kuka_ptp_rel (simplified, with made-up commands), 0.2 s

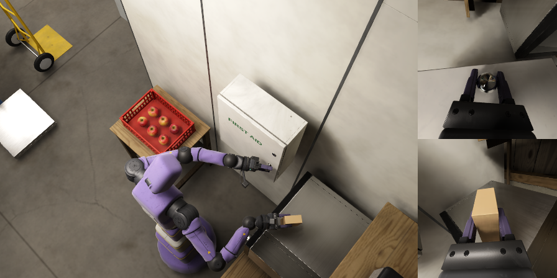R joints -36 61 41 117 -1 -53 -108, 331 -503 121, 73 -67 -15, -68 -73 -6, 35. L joints 82 -22 -67 49 -134 27 -78, 440 -293 192, 52 -83 -20, -1 23 -97, 34. Torso joints 617. Camera -114 -571 1934, 26 31 -92, 68 -74 -6

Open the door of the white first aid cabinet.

R: PTP_REL {A1 -0.56, A2 -0.47, A3 -0.69, A4 0.33, A5 -3.11, A6 1.22, A7 -0.64}
R: GRIP(32.7)
L: PTP_REL {A1 -0.03, A2 0.07, A3 0.01, A4 0.13, A5 -0.07, A6 0.04, A7 0.07}
L: GRIP(0.7)
